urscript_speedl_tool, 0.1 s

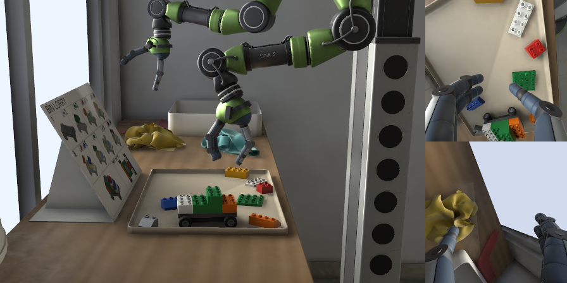R -253 199 1991, -58 81 6, -77 -57 27, 126, tips 0 -75 146, 12 74 147, -12 74 147. L 41 347 1393, -12 99 0, 90 11 -42, 44, tips 0 31 146, 12 -30 147, -12 -30 147. Base. Camera 453, 0 22 98, 100 -1 0

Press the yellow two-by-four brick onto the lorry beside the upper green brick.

speedl(in_tool([0.000, 0.000, 0.000, 0.00, 0.00, 0.00]), a=5) # right
rq_move(0) # right
set_thumb([0.000, 0.000, 0.000]) # right
set_index([0.000, 0.000, 0.000]) # right
set_middle([0.000, 0.000, 0.000]) # right
speedl(in_tool([0.071, -0.041, 0.001, -0.21, 0.15, 1.46]), a=5) # left
rq_move(167) # left
set_thumb([0.000, 0.000, 0.000]) # left
set_index([0.000, 0.000, 0.000]) # left
set_middle([0.000, 0.000, 0.000]) # left
set_base([0.000, 0.000, 0.00])
